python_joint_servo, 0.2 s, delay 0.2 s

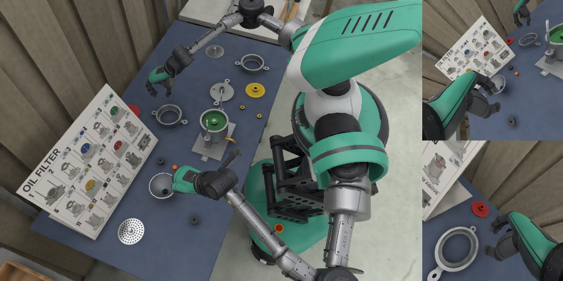R joints 96 56 -88 102 55 -70 64, 607 -235 871, -1 1 -100, 98 -20 -1, 35, tips 14 22 124, 23 72 125, 6 72 125, -10 40 66, -22 39 59. L joints 79 76 -57 127 81 -63 18, 481 197 956, 5 -4 -100, -83 55 -6, 24, tips 15 -27 124, 24 -66 125, 6 -66 125, -10 -40 66, -21 -39 59. Torso joints 183. Base. Camera 420 562 1810, -1 -52 -85, -100 2 -1
right.servo_j([1.679, 0.978, -1.534, 1.783, 0.952, -1.218, 1.126])
right.gripper.move(0.035)
right.move_thumb(0.014, 0.022, 0.124)
right.move_index(0.023, 0.072, 0.125)
right.move_middle(0.006, 0.072, 0.125)
right.move_ring(-0.010, 0.040, 0.066)
right.move_little(-0.022, 0.039, 0.059)
left.servo_j([1.385, 1.324, -0.996, 2.210, 1.416, -1.106, 0.308])
left.gripper.move(0.024)
left.move_thumb(0.015, -0.027, 0.124)
left.move_index(0.024, -0.066, 0.125)
left.move_middle(0.006, -0.066, 0.125)
left.move_ring(-0.010, -0.040, 0.066)
left.move_little(-0.021, -0.039, 0.059)
torso.move(0.183)
base.move(0.000, 0.000, 0.000)

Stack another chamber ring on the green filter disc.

right.servo_j([1.679, 0.980, -1.535, 1.788, 0.949, -1.219, 1.126])
right.move_thumb(0.015, 0.023, 0.124)
right.move_index(0.023, 0.071, 0.125)
right.move_little(-0.021, 0.040, 0.059)
left.servo_j([1.384, 1.326, -0.996, 2.212, 1.416, -1.106, 0.308])
left.move_thumb(0.015, -0.028, 0.124)
left.move_middle(0.006, -0.067, 0.125)
left.move_little(-0.021, -0.039, 0.060)
base.move(-0.001, 0.001, -0.013)
